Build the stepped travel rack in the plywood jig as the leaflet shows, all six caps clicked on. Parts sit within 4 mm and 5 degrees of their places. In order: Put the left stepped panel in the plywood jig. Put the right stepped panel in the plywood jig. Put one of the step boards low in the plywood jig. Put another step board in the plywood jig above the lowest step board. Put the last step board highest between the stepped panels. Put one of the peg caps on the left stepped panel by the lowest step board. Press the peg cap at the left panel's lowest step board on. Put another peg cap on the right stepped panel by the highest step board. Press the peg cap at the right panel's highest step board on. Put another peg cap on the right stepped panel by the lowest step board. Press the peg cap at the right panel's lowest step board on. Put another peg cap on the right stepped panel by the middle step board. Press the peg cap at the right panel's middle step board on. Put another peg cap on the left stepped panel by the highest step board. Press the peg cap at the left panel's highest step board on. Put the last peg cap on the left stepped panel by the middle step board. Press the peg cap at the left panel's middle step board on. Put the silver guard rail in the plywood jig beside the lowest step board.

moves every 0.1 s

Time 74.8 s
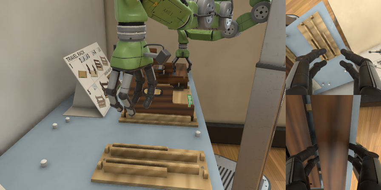C522 R565601613500600500599500487072t518456646i518544646m482544647r482456646e623530563 L495554364500600500439500421036t518526646i518474647m482474647r482526647e540506425

R509457480
R509461469499499499500e517492482
R507468459499499499500e519500482 Le500499500
R502482451
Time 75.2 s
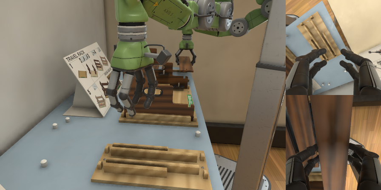C522 R568587599500600501599500488072t518456646i518544646m482544647r482456646e630527556 L495554364500600500439500421036t518526646i518474647m482474647r482526647e540506425

R497492447
R494498445
R494500444
R494500444
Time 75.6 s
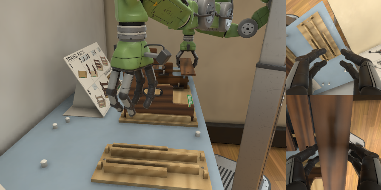C522 R566586576500600501599500488072t518456646i518544646m482544647r482456646e638528551 L495554364500600500439500421036t518526646i518474647m482474647r482526647e540505425

R494500444
R494500444
R494499444
R494499444
